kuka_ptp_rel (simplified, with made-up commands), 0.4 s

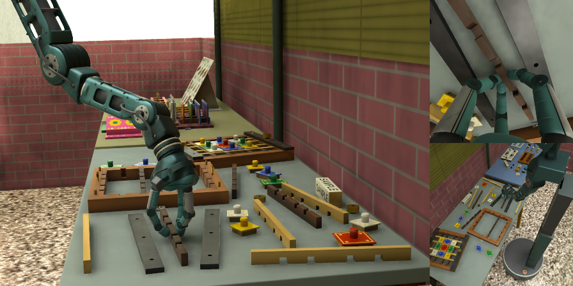R joints 44 23 51 -15 -36 -157, 412 -339 25, 0 0 -100, -53 85 0, 9, tips 0 -7 153, 20 11 153, -7 4 153. Torso joints 829. Base. Camera 272 -1560 438, 18 97 -19, 98 -19 -3

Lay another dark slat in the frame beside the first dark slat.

PTP_REL {A1 -0.87, A2 -4.17, A3 13.46, A4 1.82, A5 -9.18, A6 -2.16}
GRIP(0.0)
SET_thumb({thumb_x 0.0, thumb_y 4.4, thumb_z -2.5})
SET_index({index_x -6.4, index_y -2.8, index_z -2.4})
SET_middle({middle_x 5.9, middle_y -3.5, middle_z -4.4})
